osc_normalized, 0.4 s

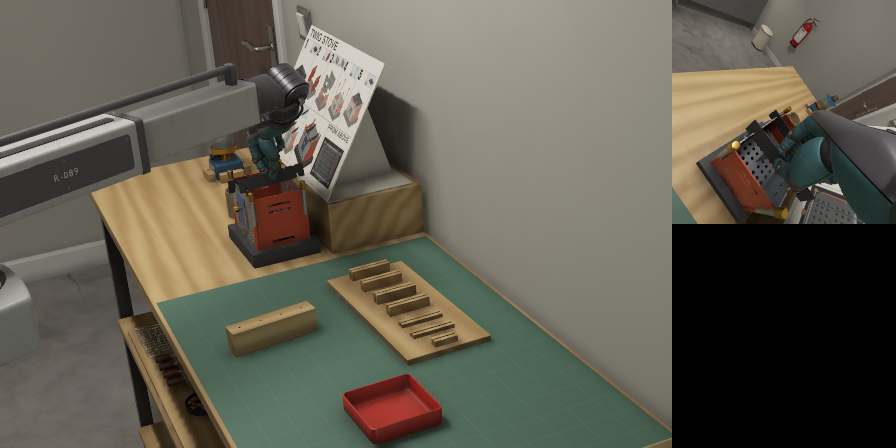R 788 117 176, 11 -5 -99, 12 99 -3, 0, tips 15 43 121, 23 58 122, 5 53 122, -8 29 64, -17 30 57. Base. Camera -549 -1551 964, 61 68 -39, 71 -69 -9

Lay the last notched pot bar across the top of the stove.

[-0.002, 0.000, -0.014, 0.027, 0.000, 0.014, 1.00, 0.000, 0.000, 0.000, 0.000, 0.000, 0.000, 0.000, 0.000, 0.000, 0.000, 0.000, 0.000, 0.000, 0.000, 0.000, 0.000, 0.000, 0.000]
